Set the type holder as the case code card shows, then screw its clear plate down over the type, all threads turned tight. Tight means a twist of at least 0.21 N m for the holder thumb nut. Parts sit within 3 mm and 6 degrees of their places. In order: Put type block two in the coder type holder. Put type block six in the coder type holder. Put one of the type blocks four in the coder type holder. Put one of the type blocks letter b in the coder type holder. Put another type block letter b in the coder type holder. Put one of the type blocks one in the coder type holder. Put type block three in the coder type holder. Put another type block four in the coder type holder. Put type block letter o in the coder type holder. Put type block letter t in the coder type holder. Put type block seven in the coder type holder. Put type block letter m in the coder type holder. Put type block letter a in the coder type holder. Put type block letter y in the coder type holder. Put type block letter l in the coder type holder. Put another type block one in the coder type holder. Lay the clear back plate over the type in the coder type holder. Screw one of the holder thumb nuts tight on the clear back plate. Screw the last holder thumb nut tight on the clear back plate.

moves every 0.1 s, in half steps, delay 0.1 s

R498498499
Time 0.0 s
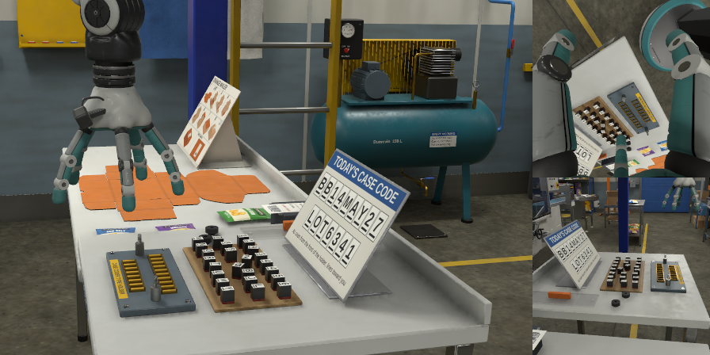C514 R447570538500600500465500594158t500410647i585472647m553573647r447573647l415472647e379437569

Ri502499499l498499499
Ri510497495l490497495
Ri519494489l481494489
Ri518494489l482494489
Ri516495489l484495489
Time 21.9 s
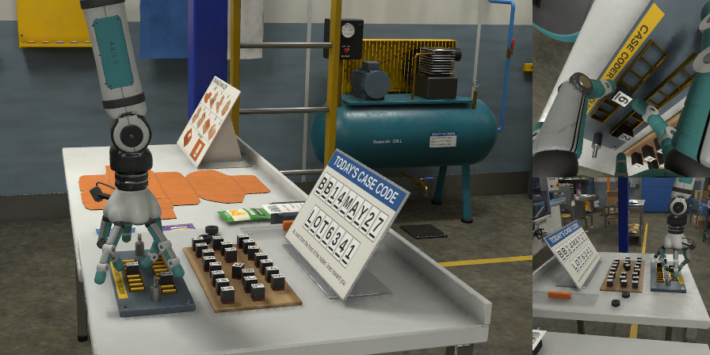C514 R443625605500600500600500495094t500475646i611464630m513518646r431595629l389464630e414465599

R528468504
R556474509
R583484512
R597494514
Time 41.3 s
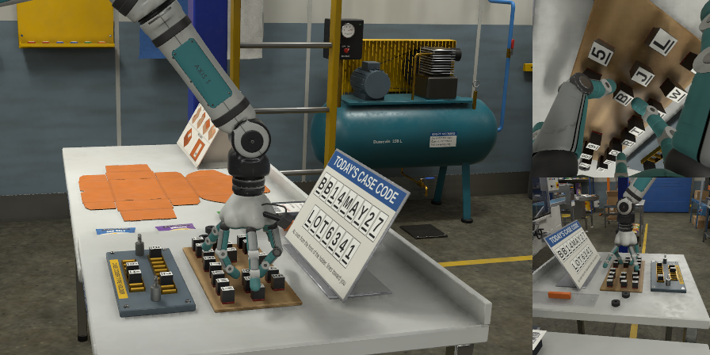C514 R496627605500600500402500518094t500475647i611464630m513519647r431595629l389464630e428488596

hold
Rt500506500m497495500
hold
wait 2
Rt500503500m498496499
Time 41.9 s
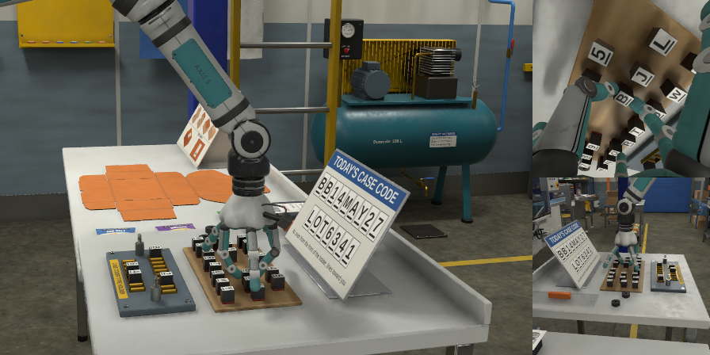C514 R496627605500600500402500518088t500480647i611464630m511515648r431595629l389464630e428488596

Rm497495498
Rt500505499m496494497
Rt500505498m496493496
Rt500505497m496492495
Rt500505495
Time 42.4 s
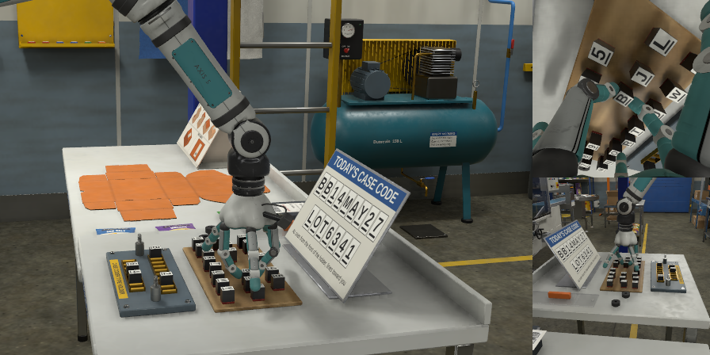C514 R496627605500600500402500518086t500482648i611464630m510514648r431595629l389464630e428488596

hold
hold
R498482499
R496466501
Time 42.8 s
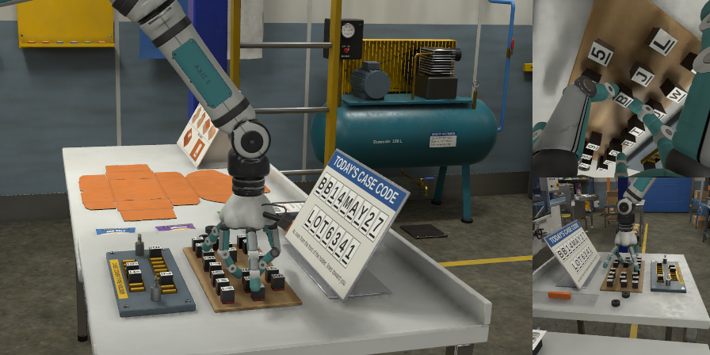C514 R496627605500600500402500518086t500482645i611464630m509514647r431595629l389464630e428488596

R483454507
R466454514500498500500
R438468527500494500500
R415486538500490500500
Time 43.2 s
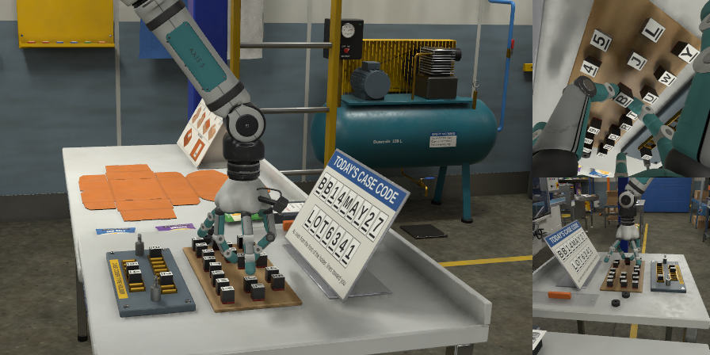C514 R492619607501600500402501518086t500482645i611464630m509514647r431595629l389464630e424480596

R405496543500490500500
R403498542499490502500
R403500541499490502500
R406500539502490501500
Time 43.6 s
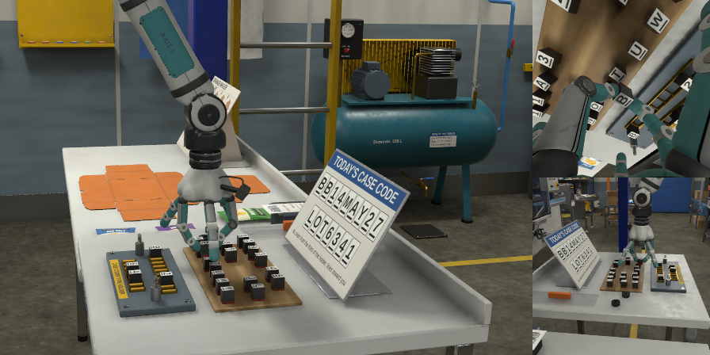C514 R473617616501600499401501511086t500482645i611464630m509514647r431595629l389464630e417470602

R415500536502492501500
R428500530499494502500
R448502522499496502500
R466504514502496501500
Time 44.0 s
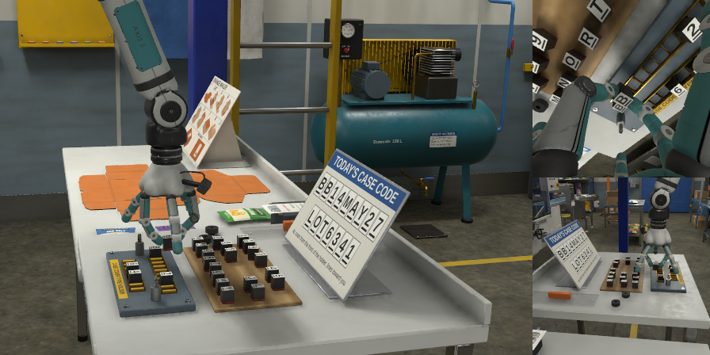C514 R455617624500600499400501505086t500482645i611464630m509514647r431595629l389464630e411464608

hold
R494500498
hold
hold
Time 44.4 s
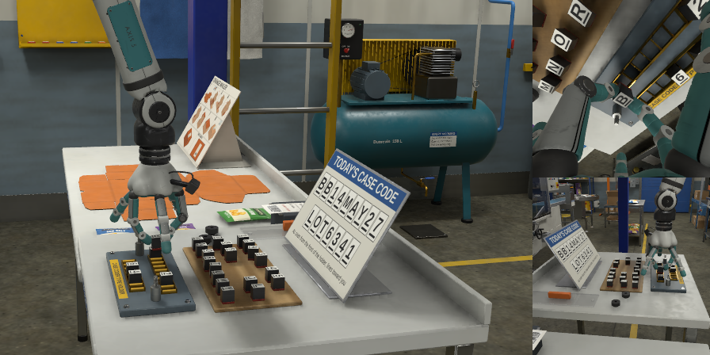C514 R451618626500600500400500503086t500482645i611464630m509514647r431595629l389464630e410463610

R498508495500498500500
R496520494
R498524495
R499518497
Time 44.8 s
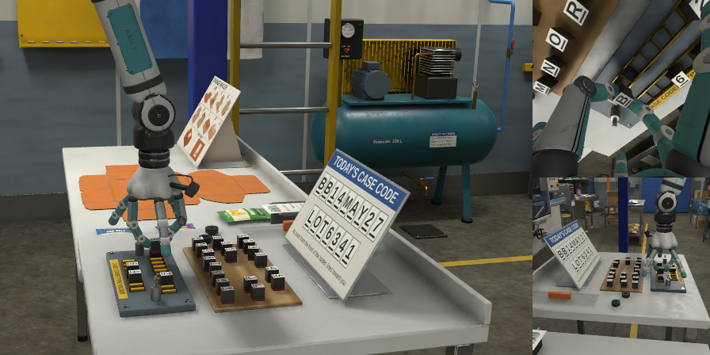C514 R450620626500600500400500502086t500482645i611464630m509514647r431595629l389464630e411465610

R499514497
R499510497
R499508497
R499506497
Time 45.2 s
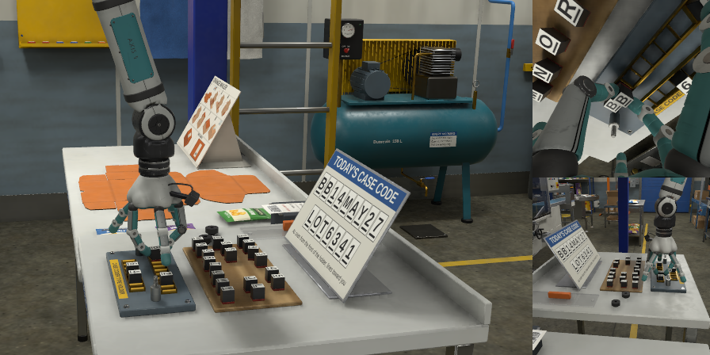C514 R450624625500600500400500502086t500482645i611464630m509514647r431595629l389464630e413468611

R499504497
R499502497
hold
hold
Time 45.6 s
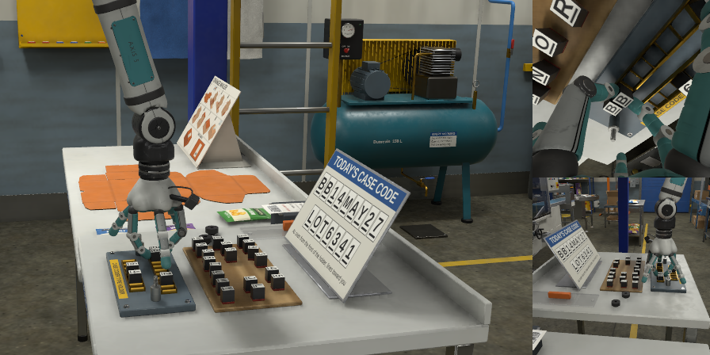C514 R450625625500600500400500502086t500482645i611464630m509514647r431595629l389464630e413469611

Rt500495500m503504500
Rt500491500m504506500
Rt500489500m504506500
Rt500495500m503504500
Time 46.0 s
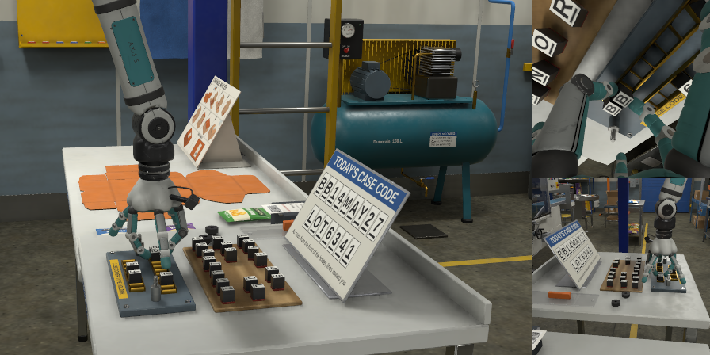C514 R450625625500600500400500502091t500477645i611464630m511516646r431595629l389464630e413469611

Rt500502501m501500500
hold
Rt500503501
hold
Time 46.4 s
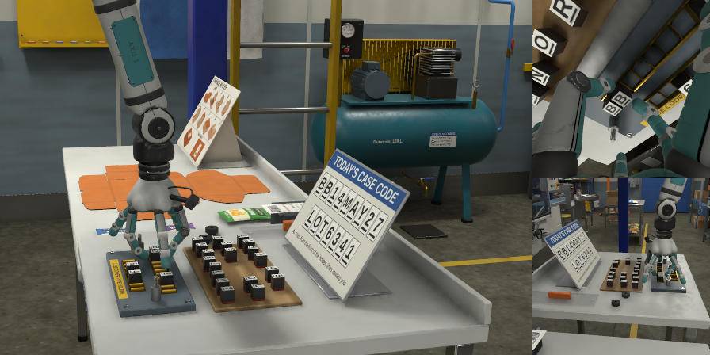C514 R450625625500600500400500502095t500474646i611464630m513519646r431595629l389464630e413469611

hold
hold
R499484497
R502470501
R520466515
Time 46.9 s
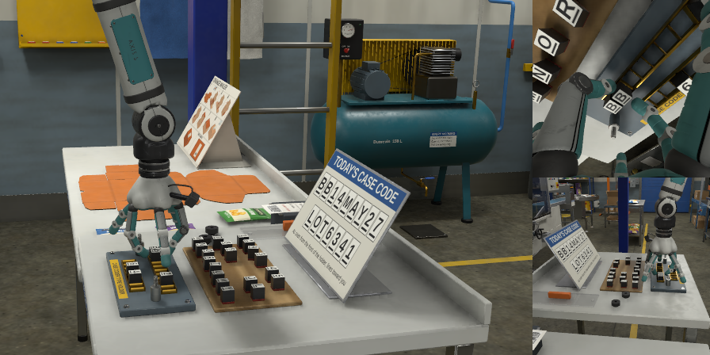C514 R450623625500600500400500502094t500475646i611464630m513519646r431595629l389464630e413468611

R544472532
R568484547
R578494555500502500500
R583498559500504500500
